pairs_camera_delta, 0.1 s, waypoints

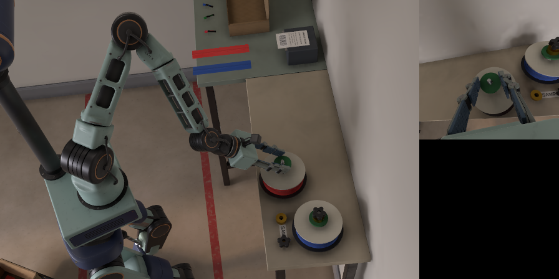R 212 63 1663, 80 22 55, 18 79 -58, 49. Camera 2346, -12 -57 -81

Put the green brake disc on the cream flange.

position x=+1 y=+5 z=+7 rotation rx=-0.3 ry=-0.5 rz=+0.0 grip=-9
